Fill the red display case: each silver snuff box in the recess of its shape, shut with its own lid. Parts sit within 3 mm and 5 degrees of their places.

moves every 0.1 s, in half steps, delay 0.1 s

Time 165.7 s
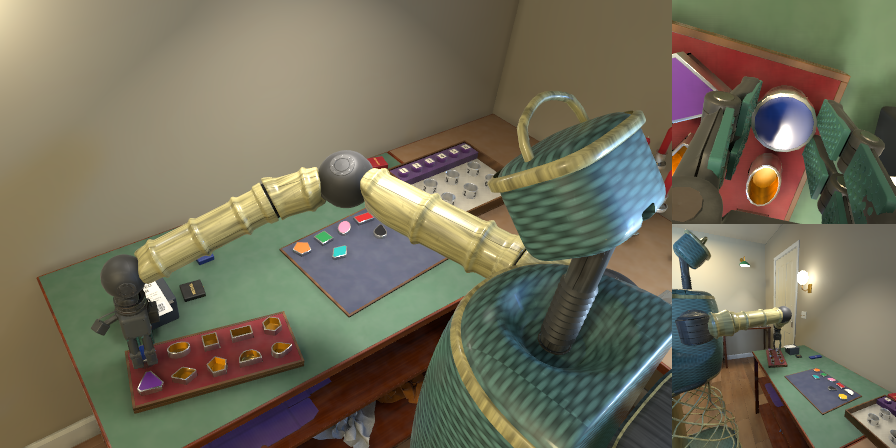C540 R409773462500600500465500594045e517677496

R500518500
R500520500
R500514500
R500512500
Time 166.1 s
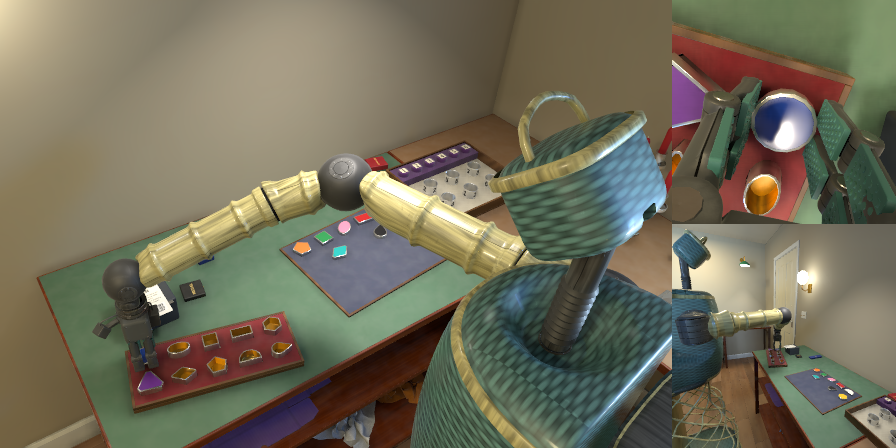C540 R409776462500600500465500594045e517678496

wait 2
R500506500500500500510
R500502500500500500507
R500500500
hold
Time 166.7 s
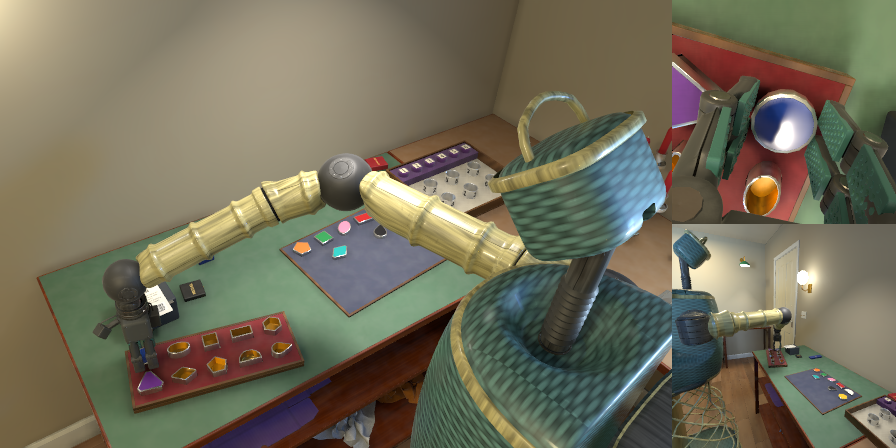C540 R409776462500600500465500594052e517678496

hold
hold
hold
hold
R500480500
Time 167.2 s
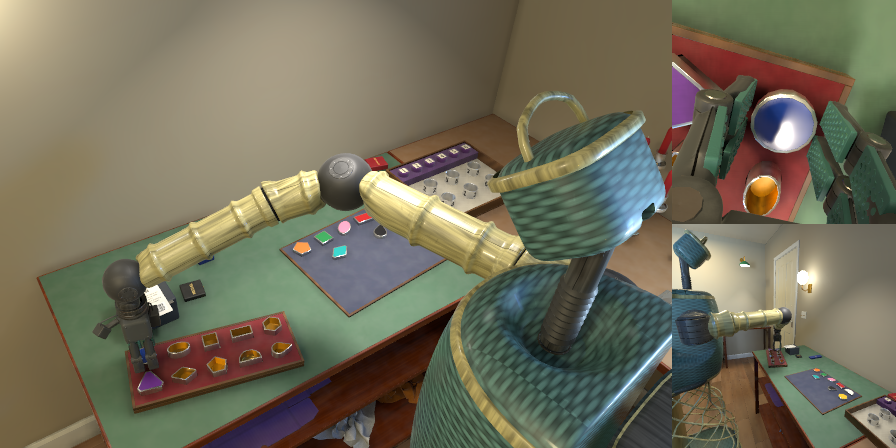C540 R409776462500600500465500594052e517678496

R500458500
R504428501500498500500
R509404505500494500493
R514386514500492500500
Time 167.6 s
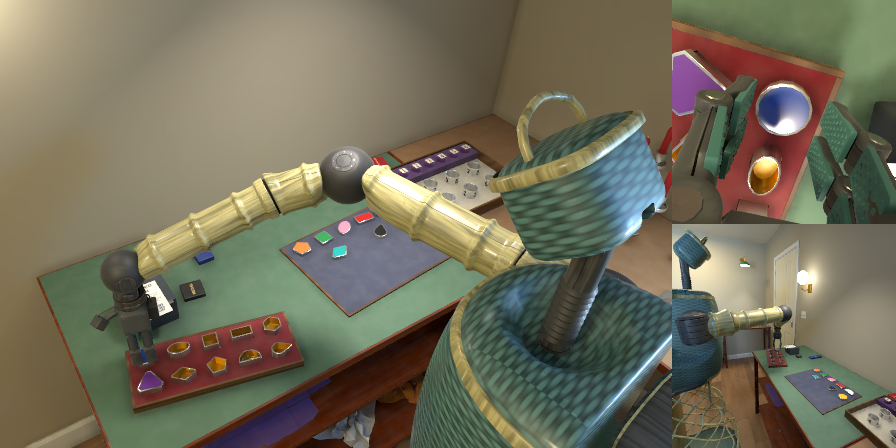C540 R410764462500600500464500593052e519669498

R526382522500492500500
R548398543498490499500
R571422562499490497500
R587458578501488498500
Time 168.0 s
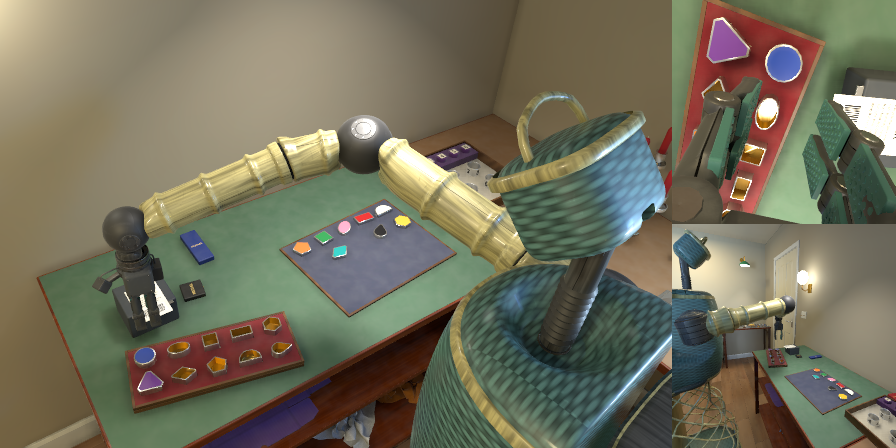C540 R418741469499600500458500591045e531655508

R595486585500488500500
R600500589499488497500
R601500590499486497500
R600502587499486497500
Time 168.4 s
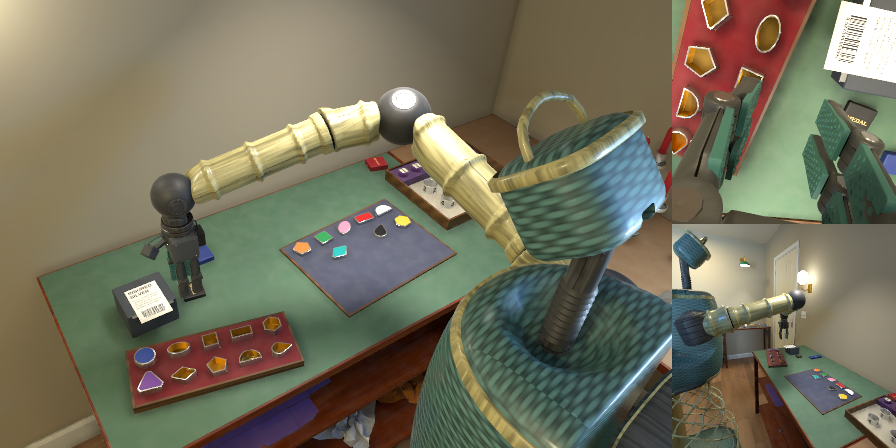C540 R438737488499600500449500586045e553651525

R600502587501486498500
R600502589501486498500
R600502589501486498500
R600502589498484499500
